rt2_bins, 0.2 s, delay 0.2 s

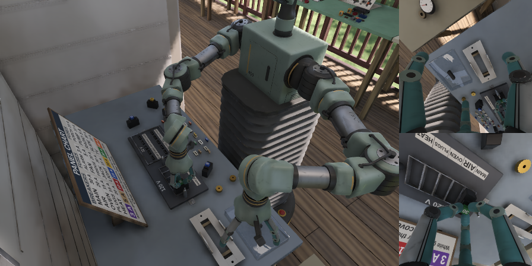R 513 135 73, 2 3 -100, -7 100 3, 13, tips 0 -13 145, 13 7 145, -14 8 145. L 448 449 199, 0 0 -100, 100 7 0, 142, tips 0 82 147, 71 -41 147, -71 -41 147. Base. Camera 726 704 901, -33 -64 -69, -89 46 -1

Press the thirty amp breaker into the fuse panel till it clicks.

0 129 129 136 128 128 128 255 128 128 128 128 128 128 128 128 128 128 128 128 128 128 128 0 128 128 128 128 128 128 128 128 128 128 128 128
